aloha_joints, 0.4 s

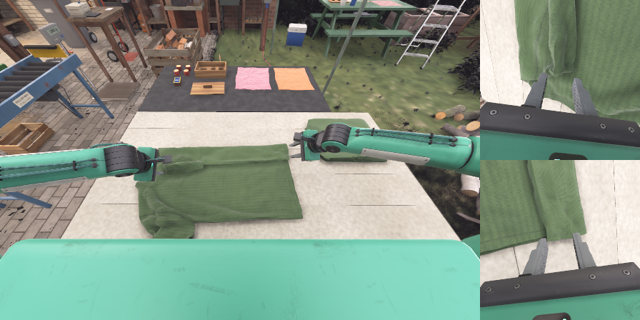R joints 84 62 -105 119 58 -44 154, 563 -229 90, 44 32 -84, 88 3 47, 39. L joints 90 72 -115 135 42 -64 -16, 475 315 97, 48 1 -88, -88 5 -48, 39. Torso joints 645. Base. Head 0 54. Camera 127 0 626, 58 0 -81, 0 -100 0
[1.569, 1.261, -1.999, 2.356, 0.739, -1.113, -0.283, 0.35, 1.460, 1.074, -1.839, 2.084, 1.006, -0.775, 2.689, 0.35, 0.645, 0.000, 0.000, 0.000, 0.001, 0.943]

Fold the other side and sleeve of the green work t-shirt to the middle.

[1.694, 1.303, -1.944, 2.354, 1.140, -1.245, -0.461, 0.45, 1.590, 1.065, -1.843, 2.174, 1.234, -1.085, 2.709, 0.45, 0.647, 0.000, 0.000, 0.000, 0.000, 0.941]
